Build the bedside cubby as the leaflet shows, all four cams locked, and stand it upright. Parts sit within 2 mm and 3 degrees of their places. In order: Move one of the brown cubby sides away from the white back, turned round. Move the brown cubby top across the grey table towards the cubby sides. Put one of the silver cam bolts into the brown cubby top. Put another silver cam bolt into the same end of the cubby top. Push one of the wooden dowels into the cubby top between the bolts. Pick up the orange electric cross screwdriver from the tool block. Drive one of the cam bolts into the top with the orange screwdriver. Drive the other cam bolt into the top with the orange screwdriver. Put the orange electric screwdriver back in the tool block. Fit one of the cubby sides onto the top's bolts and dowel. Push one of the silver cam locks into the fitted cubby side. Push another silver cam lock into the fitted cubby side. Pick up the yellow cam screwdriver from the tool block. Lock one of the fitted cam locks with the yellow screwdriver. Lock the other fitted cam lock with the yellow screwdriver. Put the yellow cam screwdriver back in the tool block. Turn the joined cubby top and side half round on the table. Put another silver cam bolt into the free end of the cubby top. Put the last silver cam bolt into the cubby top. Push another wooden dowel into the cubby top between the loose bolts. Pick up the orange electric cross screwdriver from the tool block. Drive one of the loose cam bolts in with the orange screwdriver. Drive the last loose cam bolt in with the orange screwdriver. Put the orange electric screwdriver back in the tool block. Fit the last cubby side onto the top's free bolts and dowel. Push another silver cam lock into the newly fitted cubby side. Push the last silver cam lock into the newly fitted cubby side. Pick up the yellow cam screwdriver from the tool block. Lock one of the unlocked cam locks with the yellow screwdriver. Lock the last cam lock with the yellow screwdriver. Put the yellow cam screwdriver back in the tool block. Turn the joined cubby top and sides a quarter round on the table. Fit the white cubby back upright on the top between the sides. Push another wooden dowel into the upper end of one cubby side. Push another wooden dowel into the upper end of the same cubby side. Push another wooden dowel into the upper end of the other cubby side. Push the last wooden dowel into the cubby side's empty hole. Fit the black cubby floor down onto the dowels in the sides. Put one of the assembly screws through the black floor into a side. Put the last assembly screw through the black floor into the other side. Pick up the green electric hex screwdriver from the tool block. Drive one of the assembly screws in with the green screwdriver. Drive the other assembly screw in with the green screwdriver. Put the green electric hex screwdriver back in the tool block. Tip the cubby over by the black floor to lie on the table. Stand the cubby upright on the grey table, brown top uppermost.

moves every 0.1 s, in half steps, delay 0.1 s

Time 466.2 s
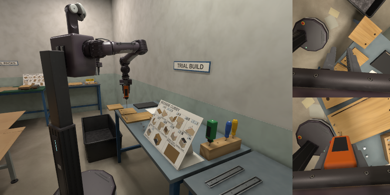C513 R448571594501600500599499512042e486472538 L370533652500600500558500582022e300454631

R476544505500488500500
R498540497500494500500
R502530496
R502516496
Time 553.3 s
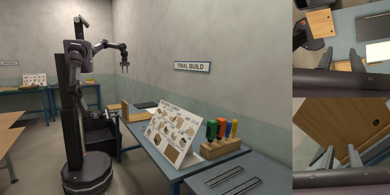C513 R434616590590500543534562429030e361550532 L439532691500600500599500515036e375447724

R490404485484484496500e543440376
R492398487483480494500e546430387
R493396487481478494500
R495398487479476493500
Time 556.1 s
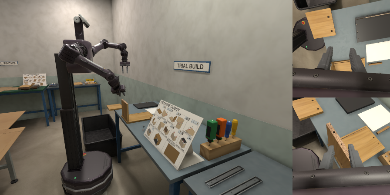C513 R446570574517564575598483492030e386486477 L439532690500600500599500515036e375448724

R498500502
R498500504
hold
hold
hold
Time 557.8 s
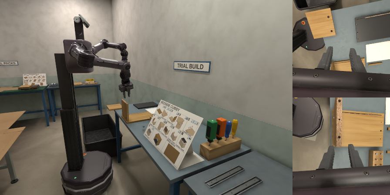C513 R458573565498592539585481550030e405494488 L439532690500600500599500515036e375447724

R535534476474474495500
R542546473474476495500
R548562470477478493500
R554576466479480493500
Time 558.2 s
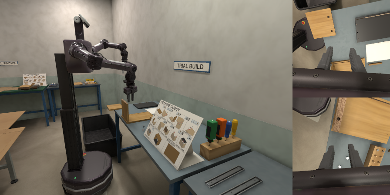C513 R467582559496598520572489568030e415496496 L439532690500600500599500515036e375447724

R554582466483482494500
R552584470487486494500
R550588470488490497500
R550588472490492497500
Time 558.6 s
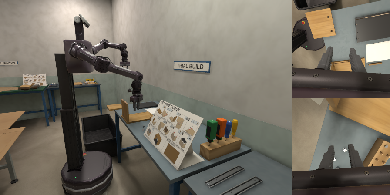C513 R479600552497600507563496578030e423502508 L439532690500600500599500515036e375447724

R545584475493494495500
R541580477495494495500
R533564480496496498500e524524602
R522548485496498498500e518520605
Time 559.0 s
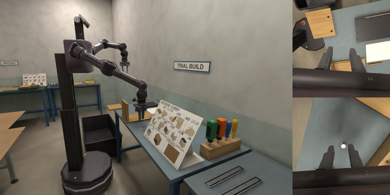C513 R489619547498600501558500581030e429509525 L439532690500600500599500515036e375447725

R519528490e508524604
R508512497498498498500e499518572
Re498508530
Re499502510
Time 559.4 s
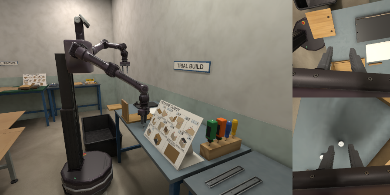C513 R494625546499600500557501582030e431513544 L439532690500600500599500515036e375448725

Re497502508
Re497502508
Re497504506
Re499502506
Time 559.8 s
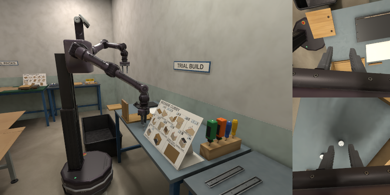C513 R494625545499600500557501582030e431513544 L439532690500600500599500515036e375448725

Re499502506
R492494499e499502506
Re497502506
hold
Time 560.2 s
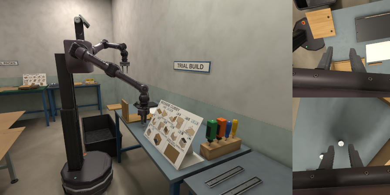C513 R494625545499600500557501582030e431513544 L439532690500600500599500515036e375448725

hold
R492502499
R490510499500500498500
R492514501500500496500
R494518499
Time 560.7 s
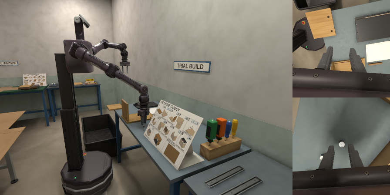C513 R493626545499600500557501582030e431515546 L439532690500600500599500515036e375448725

R492520499
R492518501502500500500
R492510499
hold
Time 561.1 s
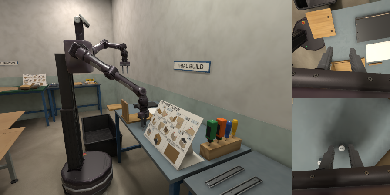C513 R493632545500600500557500582030e428519550 L439532690500600500599500515036e375448725

hold
R492496499500500500470
hold
hold
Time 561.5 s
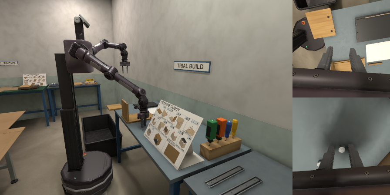C513 R493632545500600500557500582030e428519550 L439532690500600500599500515036e375448725

hold
hold
hold
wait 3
R494492499
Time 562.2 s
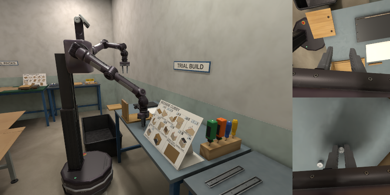C513 R493632545500600500557500582012e428519550 L439532690500600500599500515036e375448724

R494482497e510484487
R490472497e519468462
R484462500502502500500e517460427
R479454504504504500500e507466408
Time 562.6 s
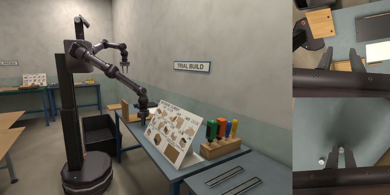C513 R493629545500600500558499582012e430515546 L439532690500600500599500515036e375448724

R484448502506504499500e496472417
R471464507512508499500
R450486516520516498500
R437500521527522497500
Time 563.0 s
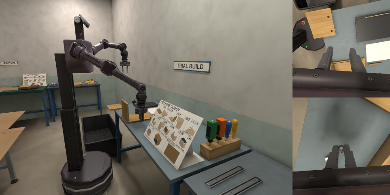C513 R488620546501600507562494578012e429508524 L439532690500600500599500515036e375447725

R435502520529524497500
R435502518531524498500
R435502518529524497500
R435502518529524497500
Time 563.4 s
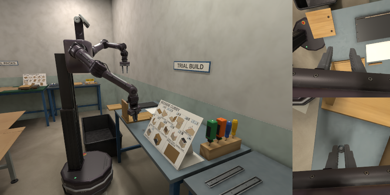C513 R474621550507596527575477562012e417509505 L439532690500600500599500515036e375447725

R437502519529522497500
R437500519529522497500
R437500519529524497500
R438500517527524497500
